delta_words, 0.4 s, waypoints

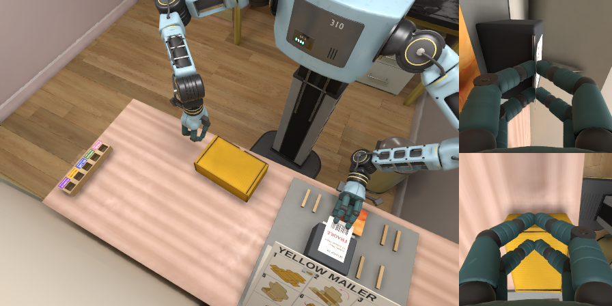R -109 770 490, -2 100 -2, 56 3 82, 0, tips 19 -7 131, 19 6 130, -19 5 130, -19 -8 130. L 345 820 199, -46 14 -88, -7 -99 -13, 0, tips 19 6 128, 19 -4 128, -19 -5 128, -19 5 129. Base. Camera 911, 0 88 48, 100 0 0

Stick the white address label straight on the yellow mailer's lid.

R right 0t500503499i500497498m500497498r500503498 L right 2 up 49 away 6 tipaway 0t500480488i500529478m500529478r500469477 B500500500
